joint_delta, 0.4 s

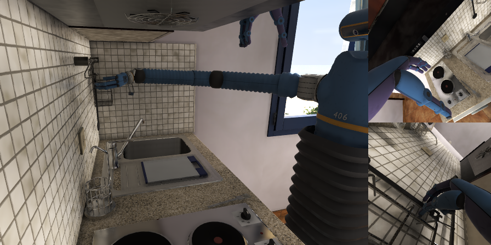R joints 92 53 -88 57 -15 34 16, 1051 -545 1271, 100 0 -10, 0 100 -1, 25, tips 15 22 145, 24 61 142, 7 62 142, -9 33 66. L joints 127 38 -82 116 93 -97 78, 533 60 1449, 0 0 -100, -100 0 0, 116, tips 15 27 139, 23 -111 142, 6 -111 142, -10 -112 137. Torso joints 431. Camera 948 653 1402, -27 -92 -28, -96 28 1

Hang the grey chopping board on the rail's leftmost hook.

R504531494562492469514524t500487499i500513500m500512500r500498504
